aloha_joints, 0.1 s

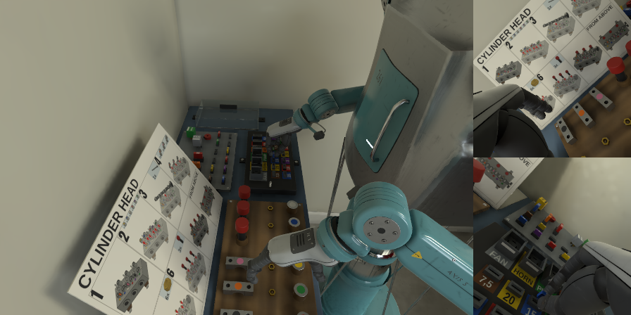R joints -22 20 -21 126 -18 -60 40, 311 -202 45, 10 -1 -100, 99 -10 10, 0, tips 15 40 124, 16 56 125, 7 45 63. L joints -20 28 1 144 15 -82 22, 306 274 147, -3 0 -100, -100 0 3, 96, tips 15 12 123, 21 -106 124, 4 -106 125. Torso joints 417. Base. Camera 374 547 647, 6 -76 -64, -100 -8 0
[-0.352, 0.493, 0.022, 2.510, 0.270, -1.438, 0.382, 1.00, 0.015, 0.012, 0.123, 0.021, -0.106, 0.124, 0.004, -0.106, 0.125, -0.392, 0.353, -0.368, 2.199, -0.319, -1.047, 0.704, 0.00, 0.015, 0.040, 0.124, 0.016, 0.056, 0.125, 0.007, 0.045, 0.063, 0.417, 0.000, 0.000, 0.000]

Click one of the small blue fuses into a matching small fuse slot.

[-0.352, 0.492, 0.022, 2.510, 0.269, -1.438, 0.382, 1.00, 0.015, 0.012, 0.123, 0.021, -0.106, 0.124, 0.004, -0.106, 0.125, -0.392, 0.353, -0.368, 2.195, -0.319, -1.044, 0.704, 0.00, 0.016, 0.050, 0.120, 0.018, 0.045, 0.121, 0.007, 0.045, 0.063, 0.417, 0.000, 0.000, 0.000]
